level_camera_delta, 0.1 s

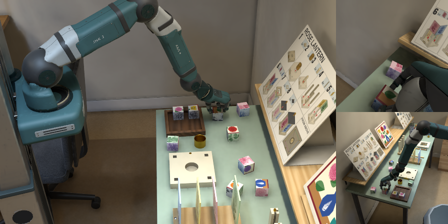R 149 1089 1434, -3 96 29, 100 0 9, 22, tips 15 20 124, 15 72 125, 6 43 69. Base. Camera 1129, -2 60 80, 100 4 0

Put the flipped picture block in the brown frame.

R499488500500500500486t500504499i500495499m500500500 B500500500
